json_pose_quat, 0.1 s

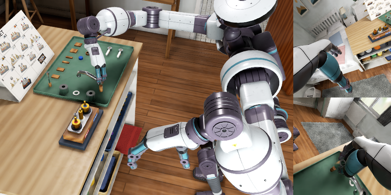R 748 2 947, 0 -1 -100, -36 93 -1, 21, tips 21 38 153, 34 78 154, 9 80 154. L 452 679 1228, 1 0 -100, -100 0 -1, 119, tips 21 14 152, 30 -130 154, 6 -130 154. Camera 505 1172 1927, 0 -73 -68, -100 -6 6
{"right": {"position": [0.748, 0.002, 0.947], "rotation": [0.001, -0.182, 0.983, -0.005], "gripper": 0.021, "thumb": [0.021, 0.038, 0.153], "index": [0.034, 0.078, 0.154], "middle": [0.009, 0.080, 0.154]}, "left": {"position": [0.452, 0.679, 1.228], "rotation": [0.001, -0.707, 0.707, -0.003], "gripper": 0.119, "thumb": [0.021, 0.014, 0.152], "index": [0.030, -0.130, 0.154], "middle": [0.006, -0.130, 0.154]}}

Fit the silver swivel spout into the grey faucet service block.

{"right": {"position": [0.751, 0.021, 0.974], "rotation": [0.005, -0.070, 0.998, -0.005], "gripper": 0.006, "thumb": [0.024, 0.063, 0.145], "index": [0.032, 0.066, 0.150], "middle": [0.008, 0.069, 0.149]}, "left": {"position": [0.451, 0.679, 1.228], "rotation": [0.001, -0.707, 0.708, -0.003]}}
